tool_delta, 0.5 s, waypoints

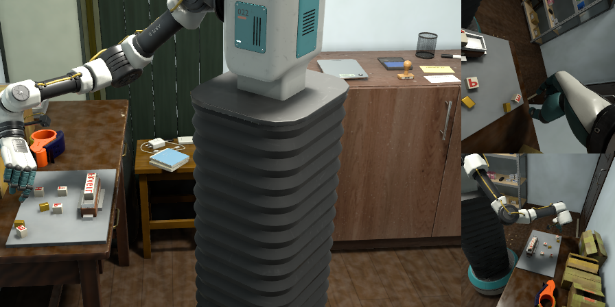R -523 835 1385, -26 94 -24, 68 0 -73, 21, tips 15 22 124, 15 72 125, 6 43 74, -10 40 66, -21 39 60. Base. Camera 1712, 1 46 89, 100 -1 0

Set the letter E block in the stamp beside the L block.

R500503498500500500501t500499500i500500500m500500499r500500500l500500500 B499495522
